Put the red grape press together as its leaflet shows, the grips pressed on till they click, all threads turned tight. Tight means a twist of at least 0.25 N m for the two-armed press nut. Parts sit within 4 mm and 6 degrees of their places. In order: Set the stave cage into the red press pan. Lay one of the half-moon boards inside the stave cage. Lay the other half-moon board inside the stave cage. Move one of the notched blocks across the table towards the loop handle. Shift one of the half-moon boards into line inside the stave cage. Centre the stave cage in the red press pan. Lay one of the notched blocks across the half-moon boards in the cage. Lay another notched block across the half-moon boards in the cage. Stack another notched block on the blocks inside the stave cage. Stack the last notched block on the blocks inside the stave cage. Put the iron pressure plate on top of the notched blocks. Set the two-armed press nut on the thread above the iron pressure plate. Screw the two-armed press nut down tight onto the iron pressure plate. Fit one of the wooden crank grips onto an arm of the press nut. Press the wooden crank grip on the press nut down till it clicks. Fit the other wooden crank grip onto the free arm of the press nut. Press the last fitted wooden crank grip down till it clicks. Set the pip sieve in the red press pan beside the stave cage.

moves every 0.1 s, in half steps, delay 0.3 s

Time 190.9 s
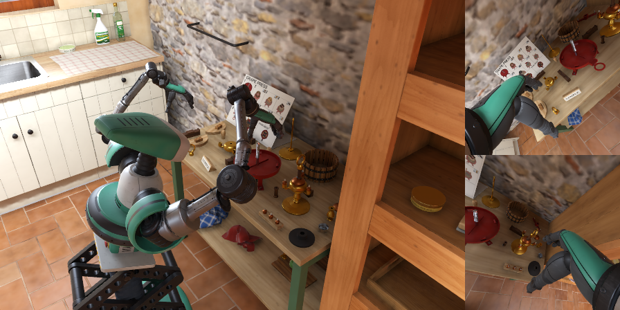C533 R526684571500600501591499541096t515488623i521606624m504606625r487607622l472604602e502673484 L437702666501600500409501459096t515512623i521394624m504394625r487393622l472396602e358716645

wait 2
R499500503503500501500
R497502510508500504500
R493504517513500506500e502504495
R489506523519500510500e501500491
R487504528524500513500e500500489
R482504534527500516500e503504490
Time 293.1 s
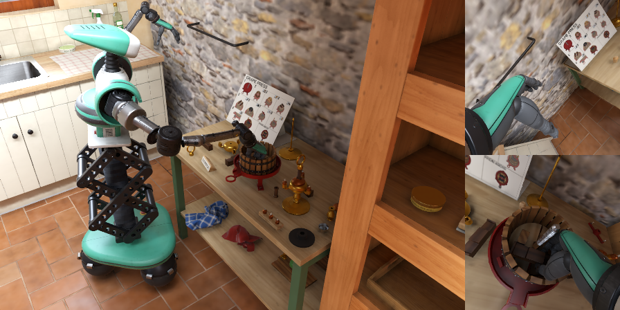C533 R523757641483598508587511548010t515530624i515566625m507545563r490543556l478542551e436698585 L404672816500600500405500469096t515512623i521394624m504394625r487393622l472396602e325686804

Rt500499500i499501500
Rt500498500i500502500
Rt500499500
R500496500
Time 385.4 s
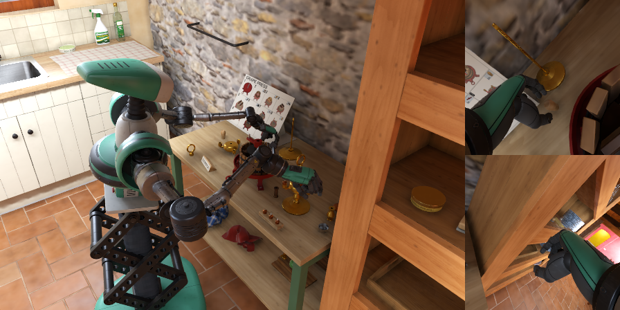C533 R565704513541591491589458481018t515524624i515570626m506543574r490540566l479539560e470680454 L545772692500600500408500460042t515482625i524425626m507425625r490460566l479461560e439717668

L500504500
hold
Lt500496500i500504500m500503500
Lt500494500i500506500m500505500
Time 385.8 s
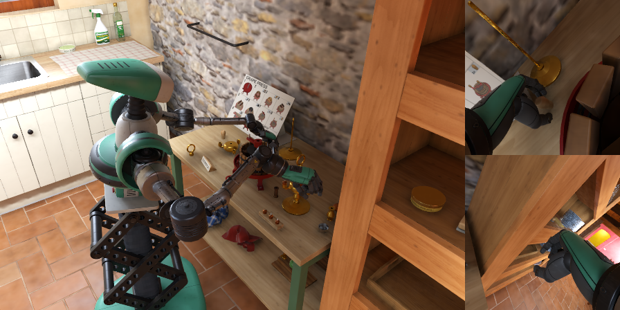C533 R565704513541591491589458481018t515524624i515570626m506543574r490540566l479539560e470680454 L545778692500600500409500460042t515482625i524425626m507425625r490460566l479461560e440718666

Lt500494500
Lt500495500i500506500m500505500
Lt500495500i500506500m500505500
Lt500495500i500506500m500505500
Lt500495500i500506500m500505500
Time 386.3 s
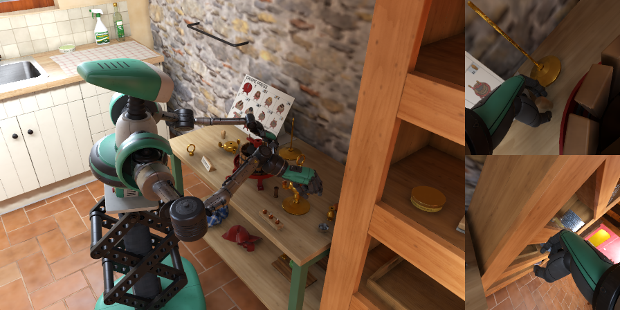C533 R565704513541591491589458481018t515524624i515570626m506543574r490540566l479539560e470680454 L545778692500600500409500460032t515477625i524430626m507429625r490460566l479461560e440718666

Lt500495500i500506500m500505500
Lt500500499i500501500m500505500
Lt501500499m500505500
Lt501497499i499504499m500501500
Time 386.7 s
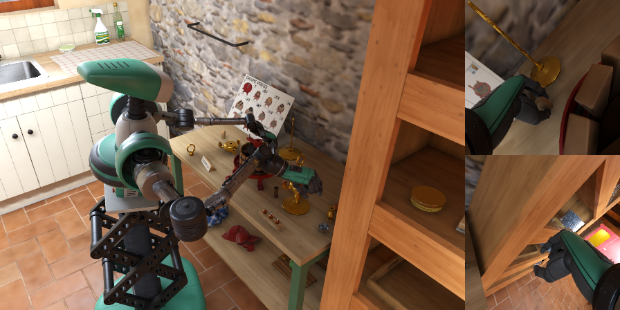C533 R565704513541591491589458481018t515524624i515570626m506543574r490540566l479539560e470680454 L545778692500600500409500460021t515472625i524437626m506435625r490460566l479461560e440718666

Lt501490499i499506499m500501499r500500499l500500499
Lt501486497i499508498m500503498r500500497l500500497
Ll501500497
Lm499505498r500500497
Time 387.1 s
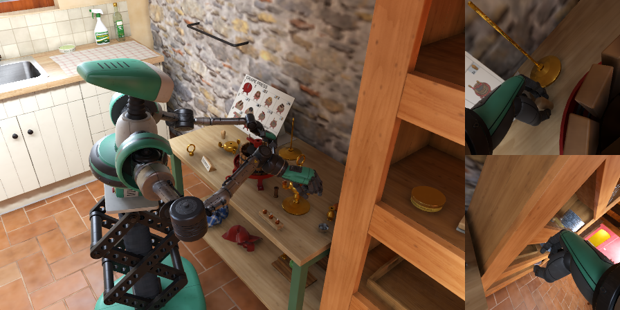C533 R565704513541591491589458481018t515524624i515570626m506543574r490540566l479539560e470680454 L545778692500600500409500460019t515473624i524438626m507439626r490460566l479461560e440718666

Lt501488497i498508497r500500497l501499498
Ll500500498
Lr500500497l500500498
Lt502487497r500500497l500500498
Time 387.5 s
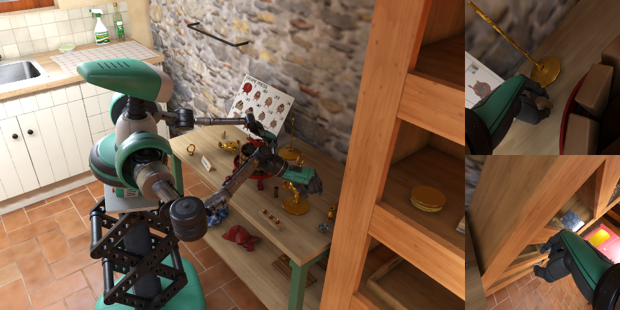C533 R565704513541591491589458481018t515524624i515570626m506543574r490540566l479539560e470680454 L545778692500600500409500460017t515470624i525439626m507438625r490460563l479461557e440718666

L500496500t502486496l500499498
L500480500i499509498r500499497l500499498
L500458500m500505498l500499498
L497428499500502500500
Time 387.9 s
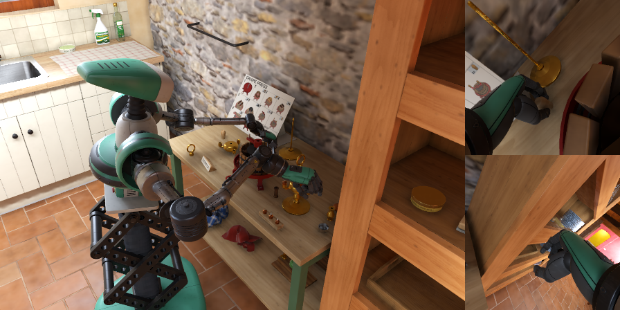C533 R565704513541591491589458481018t515524624i515570626m506543574r490540566l479539560e470680454 L545778692500600500409500460016t514470625i524439626m506439625r491460560l479460554e440718666

L494408496t502486496i498510497r499499499l500499499e483476531
L487398488500504500500t502485496m500506498
L479400478i497510496r499499499
L470404468497504499500r500498499
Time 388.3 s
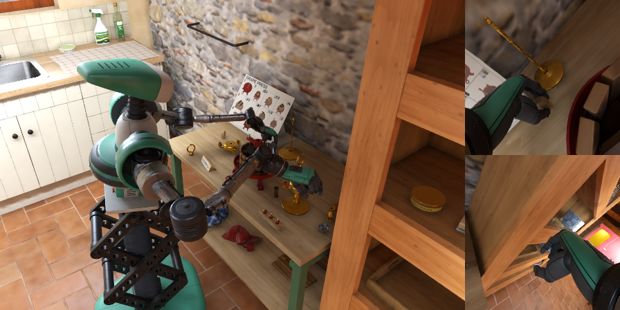C533 R565704513541591491589458481018t515524624i515570626m506543574r490540566l479539560e470680454 L545769692500600500408500460016t514470624i525439626m506439625r491459557l479459552e438716669

L461410461497504499500
L454418453498506501500
L447426446
L443430442500504500500
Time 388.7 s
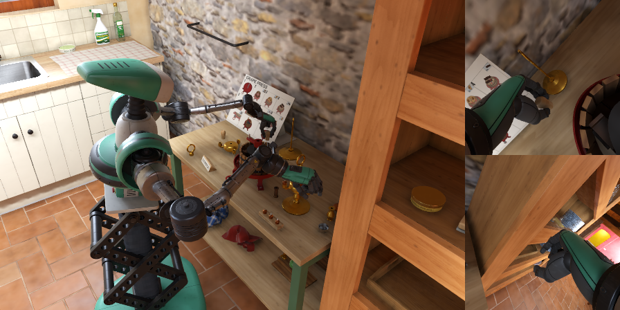C533 R565704513541591491589458481018t515524624i515570626m506543574r490540566l479539560e470680454 L541748688501600500407501462016t514470625i524439626m506439625r490458556l478458551e433712676

L442434438500504500500
L440438438498506501500e475484519
L443446440
L456480454
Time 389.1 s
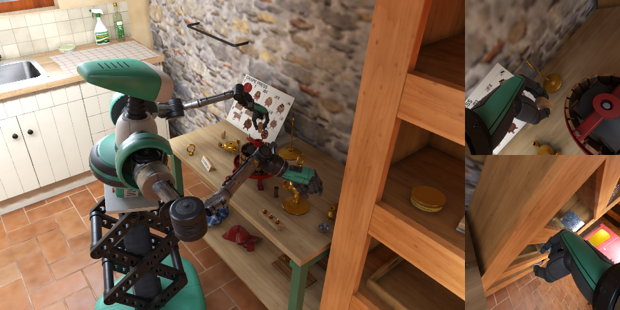C533 R565704513541591491589458481018t515524624i515570626m506543574r490540566l479539560e470680454 L530732677502600500406502465016t514470625i524439626m506439625r490457556l478458551e426711681

L473514471498502501500
L486520486
hold
hold
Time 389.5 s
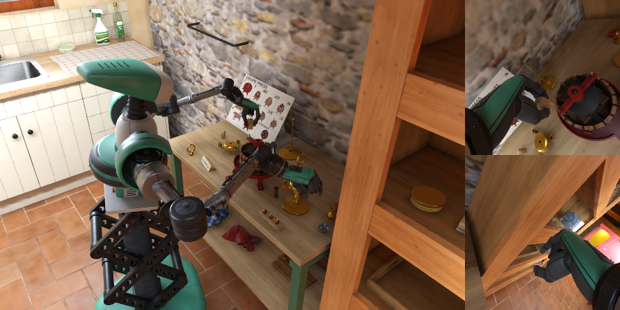C533 R565704512541591491589458481018t515524624i515570626m506543574r490540566l479539560e470680454 L517723664502600500405502468016t514470625i524439626m506439625r490457556l478458551e419709684

hold
hold
hold
hold
L502504499
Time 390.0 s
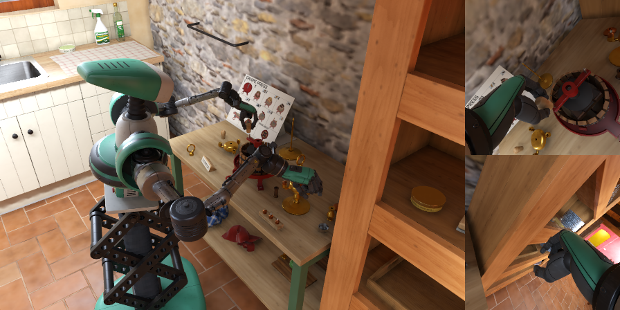C533 R565704513541591491589458481018t515524624i515570626m506543574r490540566l479539560e470680454 L516724663502600499405502469016t514470625i524439626m506439625r490457556l478458551e419710684

L506508498
L504510499
L502512499
L500514500
L498516501
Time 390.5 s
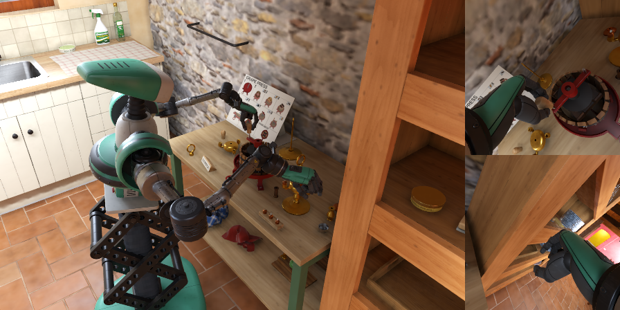C533 R565704513541591491589458481018t515524624i515570626m506543574r490540566l479539560e470680454 L517726662502600499405502469016t514470625i524439626m506439625r490457556l478458551e419710684

L498518501
L500520500
L500516500
L500512500
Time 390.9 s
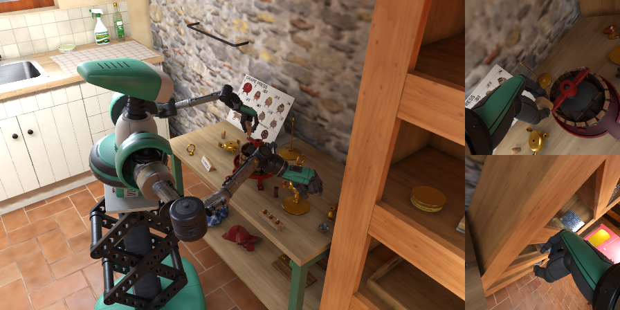C533 R565704513541591491589458481018t515524624i515570626m506543574r490540566l479539560e470680454 L517729663502600499405502469016t514470625i524439626m506439625r490457556l478458551e418711684

hold
hold
hold
Lt502492498i499505499m500503499
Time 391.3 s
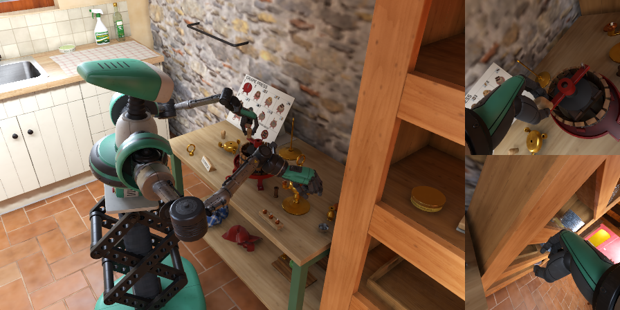C533 R565704513541591491589458481018t515524624i515570626m506543574r490540566l479539560e470680454 L517732663502600499405502469016t514470625i524439626m506439625r490457556l478458551e417712684

Lt499500500i500501500m500501500
Lt500501500i500499500m500499500
Lt500502500i500499500m500498500
Lt500502500i500498500m500498500
Lt500502500i500497500m500497500
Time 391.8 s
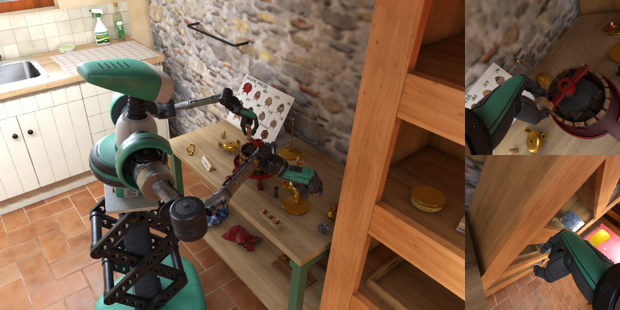C533 R565704513541591491589458481018t515524624i515570626m506543574r490540566l479539560e470680454 L517732663502600499405502469017t514471625i524438626m506439625r490457556l478458551e417712684

Lt501505500i499492499m500493500r500502504l500501501
Lt501504500i499494499l501502505
Lt501502500r500502507l500501504
Li500499500l500501503
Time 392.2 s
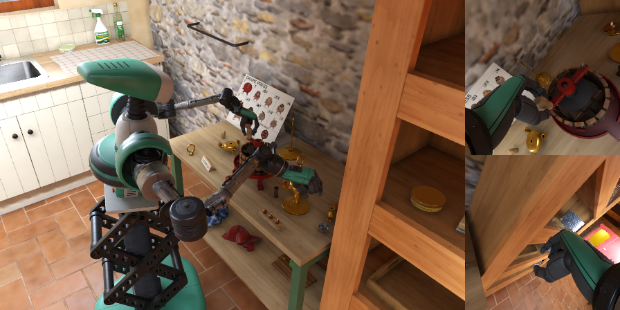C533 R565704513541591491589458481018t515524624i515570626m506543574r490540566l479539560e470680454 L517732663502600499405502469025t514474625i524434626m506434625r490457557l478459551e417712684

L500484500501500502500r500500504l500500502
L500458500501500504500r500500502
L500446500r500500502l500500502
L500454500501500502500
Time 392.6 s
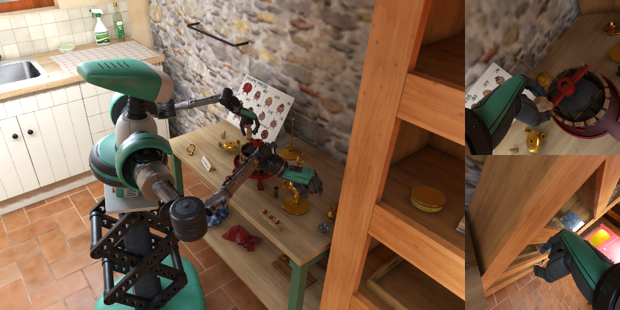C533 R565704513541591491589458481018t515524624i515570626m506543574r490540566l479539560e470680454 L517732663502600499405502469032t514476625i523430625m506430626r490459563l478460556e417712684

L500472500501500502500r500500502l500500502
L500486500
Ll501500501
hold
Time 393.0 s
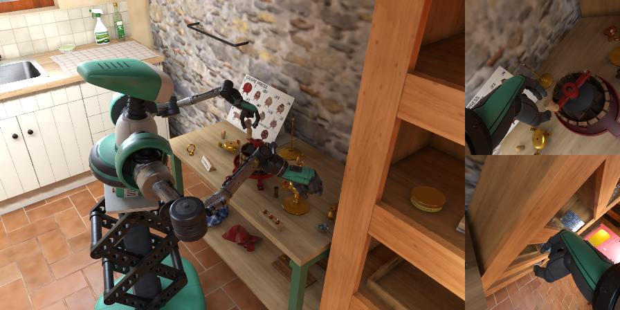C533 R565704512541591491589458481018t515524624i515570626m506543574r490540566l479539560e470680454 L517722663500600500405500469032t514476625i524430625m506430626r490459565l478460558e421709684

Lt501493500i500506500m500506500l501501501
Lt501487500i500511500m500512500
Lt500491500m500509500
Lt501488496i499506498m500506497r500500498l500500499
Lt500498500i500502500m500502500r500500499l500499500
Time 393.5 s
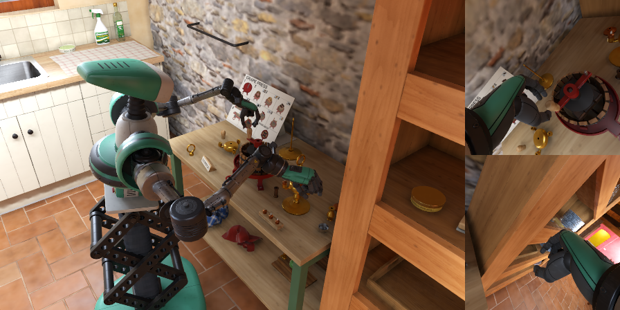C533 R565704513541591491589458481018t515524624i515570626m506543574r490540566l479539560e470680454 L517722663500600500405500469025t515473625i524433626m506433626r490459567l479461560e422709684

Lt501492498i500504499m500504499l500500499
Lt502480492i499511497m500511496r500500498l500500498
Lt499502500i500501500m500501500r500500501l500500501
L498504501t500496499i500502500m500502500r499500500l501500500
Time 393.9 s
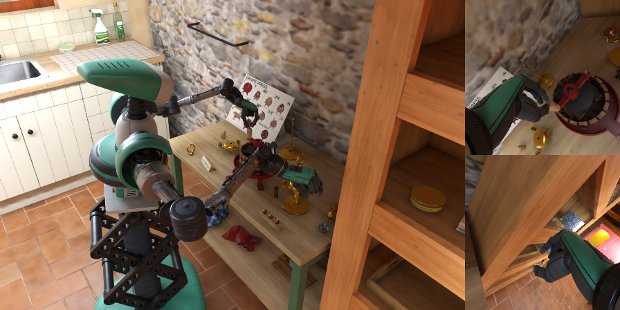C533 R565704513541591491589458481018t515524624i515570626m506543574r490540566l479539560e470680454 L517722663500600500405500469006t516462623i523441625m506441624r490459565l479461559e422709684

L498510501t499509503i500498501m500496502r500500501l500500501
L499516498
L499520498
L499522498
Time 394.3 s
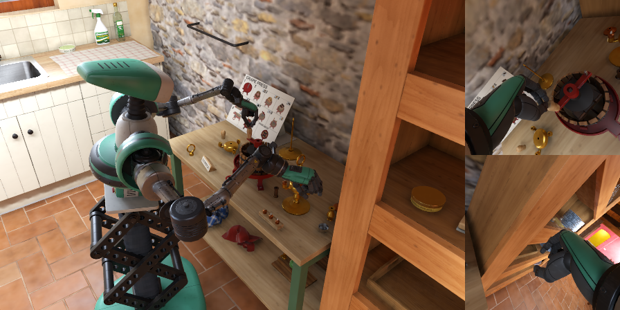C533 R565704513541591491589458481018t515524624i515570626m506543574r490540566l479539560e470680454 L517722663500600500405500469000t516456622i523445624m506446624r490460565l479461559e421709684

L499526498m500497503
L499528498
L497526499t500497499i500501499m500497502
Lt501490497i500504499m500499501r500500498l500500498
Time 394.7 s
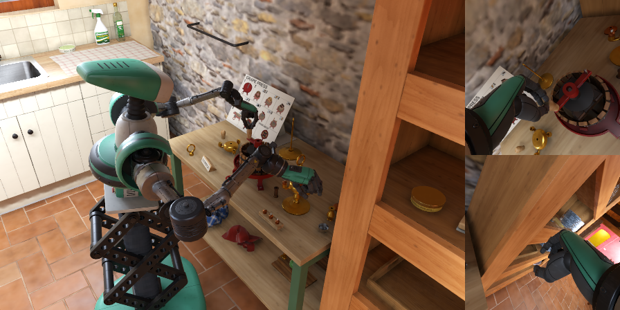C533 R565704512541591491588458481018t515524624i515570626m506543574r490540566l479539560e470680454 L517724663501600501405501468003t515463624i523444625m506445623r490460566l479461559e421710684

Lt502484495i499507498m500502500r500500497l501500497
Lt503478491i498510496m500506498
L497516499t502484494i498507497m500504500r500500497l501499497
L499500498t502489496i499505498m500502500r500500497
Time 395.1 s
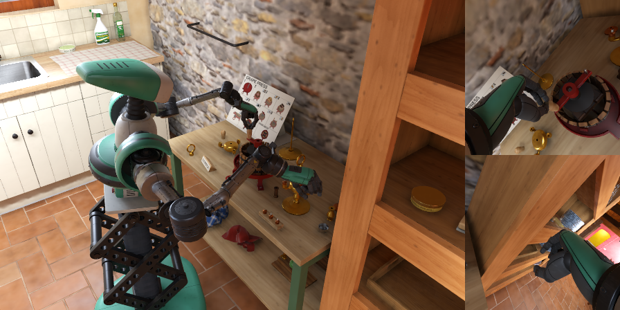C533 R565704512541591491588458481018t515524624i515570626m506543574r490540566l479539560e470680454 L517724663502600501405502468002t515461623i524444625m506445622r490460565l478461558e420710684

L500492500t502492497i499505498m500498501r500500498l500500499
Lt501503500i500498500m500492503r500500502l500500501
L500494500t500514501i501489500m501486503r499499504
Lt499521502i501486501m501485502r499500504l500500502
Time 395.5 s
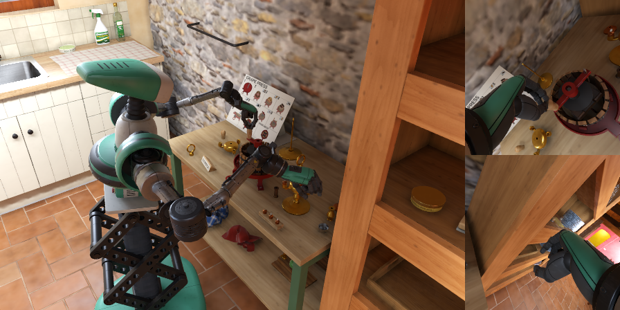C533 R565704512541591491589458481018t515524624i515570626m506543574r490540566l479539560e470680454 L517724662500600500405500469000t514458623i524444625m506447622r490460561l479460555e421710683

Lt500516502i500489501r500500502
Lr500500502l500500502
hold
Lr500500501l500500502
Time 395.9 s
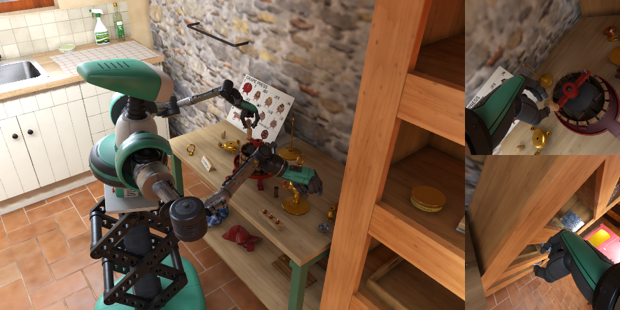C533 R565704512541591491588458481018t515524624i515570626m506543574r490540566l479539560e470680454 L517723662500600500405500469024t515472624i524433625m507432625r490460564l479460557e421710683

L500508500
L500524500
L500532500
L500528500
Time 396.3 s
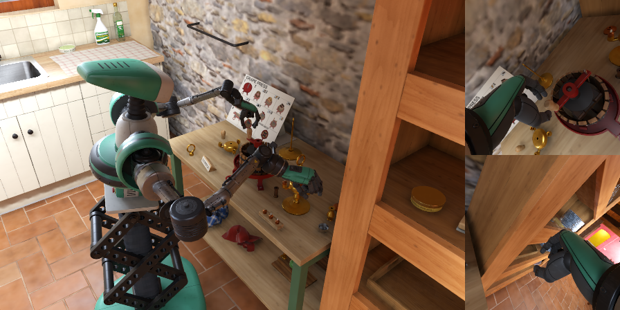C533 R565704513541591491589458481018t515524624i515570626m506543574r490540566l479539560e470680454 L517724663500600500405500469032t515477624i524430626m507430625r490460566l478460559e421710683

L498516501
L498506501
hold
hold
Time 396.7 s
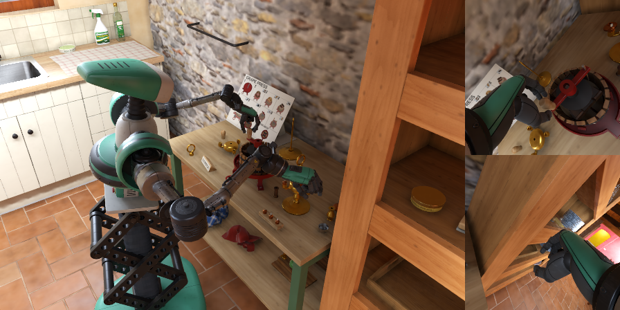C533 R565704513541591491589458481018t515524624i515570626m506543574r490540566l479539560e470680454 L517729663500600500405500469032t515477624i524430626m507430625r490460566l478460559e419712683

Lt500495500i500506500m500504501
hold
Lt500495500i500506500m500505500
Lt500495500i500502500m500506500
Lm500506500
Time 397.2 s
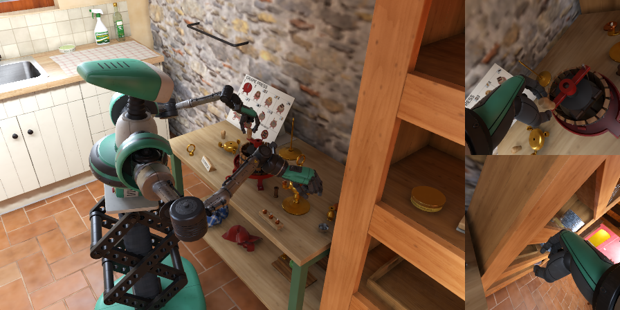C533 R565704513541591491589458481018t515524624i515570626m506543574r490540566l479539560e470680454 L517729663500600500405500469030t515476624i524431626m507430625r490460566l478460559e419712683

Lt500499499i500504499m500501499
L499500498t500497499i499505499m499501499r500500499l501500499
Lr500500497l501500498
L499496498m500502499
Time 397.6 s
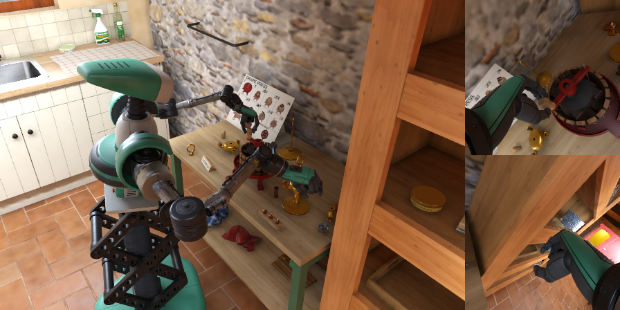C533 R565704513541591491589458481018t515524624i515570626m506543574r490540566l479539560e470680454 L517729663500600500405500469021t515471625i524435626m507436626r490460566l478460559e419712683

L500494500i500504499r500500497l500500498
L500488500
L497482499
L497482499
hold
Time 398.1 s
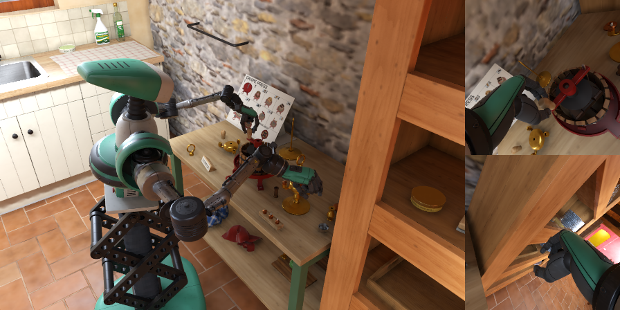C533 R565704513541591491589458481018t515524624i515570626m506543574r490540566l479539560e470680454 L517729663500600500405500469021t515471624i524435626m506436625r490460563l479460557e419712683

Lr500499499l500500499
Lt500498499i499503499m500502499
hold
L500500500
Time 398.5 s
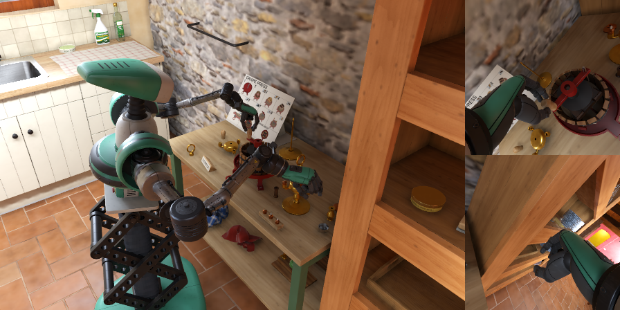C533 R565704512541591491589458481018t515524624i515570626m506543574r490540566l479539560e470680454 L517726662500600500405500469018t515470624i524437626m507436625r490460562l479460556e420711683

Lm500502500
L498498501t500499500i500501500m500501500
L498494501t500499500i500499500m500499500
L498482501t500501500i500499500e504488505
L500468500t500502500i500498500m500498500
L497452510t500505500i500494500m500495500r500500501l500500501
L490440525500502500500i500495500r500500502l500500502
